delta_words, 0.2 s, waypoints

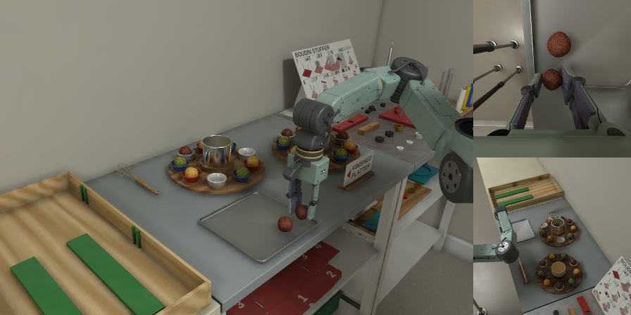R 178 577 869, 0 100 0, -73 0 68, 35. Base. Camera 1445, 1 45 89, 100 -2 0

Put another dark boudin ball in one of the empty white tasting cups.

R left 12 up 25 away 29 tipaway 0 close 2 B500500500
